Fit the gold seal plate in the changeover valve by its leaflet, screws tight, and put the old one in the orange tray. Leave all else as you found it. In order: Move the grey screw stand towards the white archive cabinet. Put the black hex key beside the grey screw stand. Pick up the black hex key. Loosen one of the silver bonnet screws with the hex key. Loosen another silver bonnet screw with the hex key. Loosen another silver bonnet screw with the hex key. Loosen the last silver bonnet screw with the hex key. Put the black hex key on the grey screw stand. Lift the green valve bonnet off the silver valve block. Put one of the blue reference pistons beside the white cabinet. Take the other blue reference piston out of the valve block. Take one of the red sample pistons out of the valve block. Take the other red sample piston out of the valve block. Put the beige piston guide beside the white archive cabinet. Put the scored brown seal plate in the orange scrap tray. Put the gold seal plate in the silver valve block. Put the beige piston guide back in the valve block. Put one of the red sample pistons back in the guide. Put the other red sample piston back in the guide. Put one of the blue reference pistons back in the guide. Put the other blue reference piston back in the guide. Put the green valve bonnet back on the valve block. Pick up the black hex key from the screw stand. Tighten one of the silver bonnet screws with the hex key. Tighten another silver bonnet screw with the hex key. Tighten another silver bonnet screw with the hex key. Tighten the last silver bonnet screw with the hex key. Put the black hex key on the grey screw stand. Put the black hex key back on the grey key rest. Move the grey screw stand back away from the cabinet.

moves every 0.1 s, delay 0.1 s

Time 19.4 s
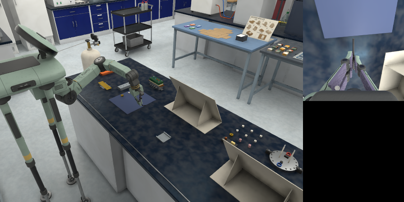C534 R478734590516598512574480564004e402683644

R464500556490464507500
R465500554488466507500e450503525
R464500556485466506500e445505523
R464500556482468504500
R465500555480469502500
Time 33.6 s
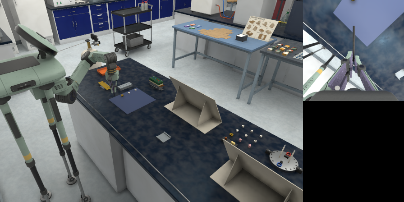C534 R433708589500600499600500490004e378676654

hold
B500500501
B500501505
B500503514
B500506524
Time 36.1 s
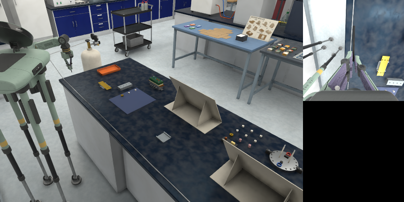C534 R324708683500600500571500570004e240677682

R501500500
hold
hold
hold
hold
B505502505
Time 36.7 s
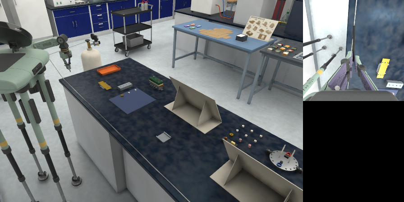C534 R322708683500600500570500571004e237676681

B514505516
B525509529
B535513541
B543517551
B551520560
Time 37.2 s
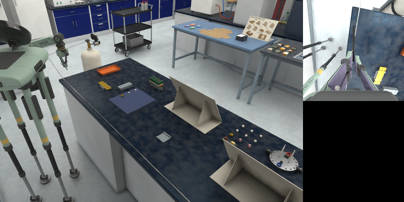C534 R309708695499600500564500576004e223676687

B557523568
B561525573
B563526575
B564526576
B561525573
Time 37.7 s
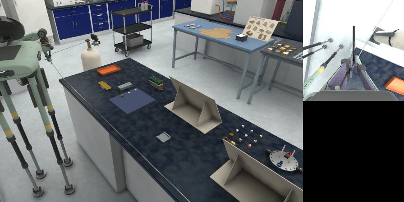C534 R259708727500600500544500590004e178676697

B557524569
B552521562
B545518553
B537514543
B527510533
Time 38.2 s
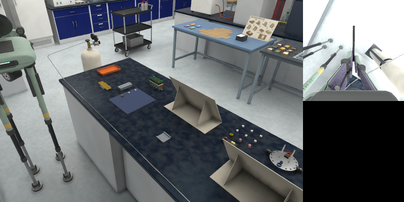C534 R203708745500600500520500598004e133676697

B517506521
B507502509
hold
hold
hold
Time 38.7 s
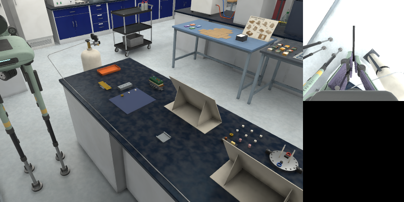C534 R187708747500600500514500599004e120676694

hold
R500500500500519500500e499505504
R500500500500538500500e499507505
R500500500500542500500e500502501
R500500500500540500500e500501500
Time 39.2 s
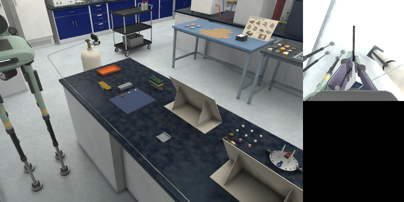C534 R188708747500600500540500592004e120678696

R500499500500538500500e500500500
R500500500500538500500e499502501
R500500500500537500500e500498498
R500500500500538500500e500498498
R500500500500539500500e500496497
